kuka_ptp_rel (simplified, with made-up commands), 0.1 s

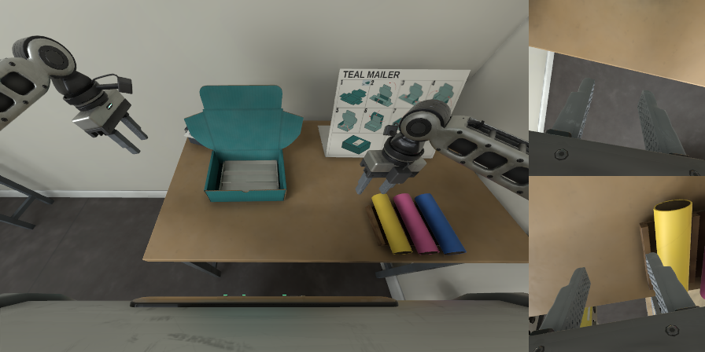R joints 42 63 -52 114 74 -97 43, 358 -294 120, -11 0 -99, 2 -100 0, 56. L joints 57 60 -49 89 86 -96 -67, 462 344 193, -1 -21 -98, -100 -1 1, 44. Torso joints 473. Base. Head 0 55. Camera 112 0 535, 57 0 -82, 0 -100 0

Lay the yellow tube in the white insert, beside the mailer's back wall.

R: PTP_REL {A1 -0.90, A2 2.46, A3 0.48, A4 -1.38, A5 1.23, A6 0.78, A7 -3.17}
L: PTP_REL {A1 0.00, A2 0.04, A3 0.01, A4 0.10, A5 0.01, A6 0.00, A7 0.07}
